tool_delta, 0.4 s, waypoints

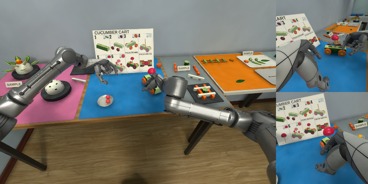R 41 462 508, -65 72 23, 34 0 94, 17, tips 15 28 134, 17 74 135, 7 47 81, -11 44 71. L -143 418 528, 50 84 -23, -56 11 -82, 40, tips 13 -12 129, 16 -90 130, 7 -47 80, -11 -43 71. Base. Camera 556, 0 71 71, 100 0 0

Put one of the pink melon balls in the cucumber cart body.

R566415596480499520499t500500500i500500500r500500500 L428585494499523513501t500500500i500500501m500500500r500499500 B500500500
